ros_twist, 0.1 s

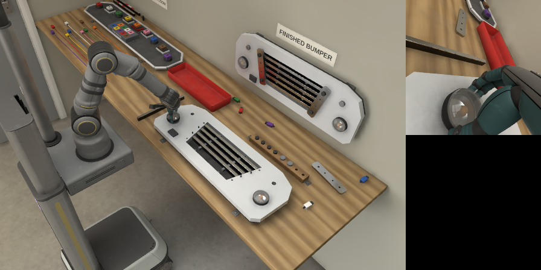R 428 -15 79, -1 1 -100, 70 71 0, 53, tips 13 3 105, 20 69 105, 5 69 105. Base. Camera -224 -1059 1162, 44 56 -70, 78 -62 0

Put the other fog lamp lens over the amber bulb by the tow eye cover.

twist: {linear: {x: 0.001, y: 0.000, z: -0.020}, angular: {x: 0.00, y: 0.00, z: 0.00}}
gripper: {position: 0.038}
thumb: {thumb_x: 0.000, thumb_y: 0.000, thumb_z: 0.000}
index: {index_x: 0.000, index_y: 0.000, index_z: 0.000}
middle: {middle_x: 0.000, middle_y: 0.000, middle_z: 0.000}
cmd_vel: {linear: {x: 0.000, y: 0.000}, angular: {z: 0.00}}
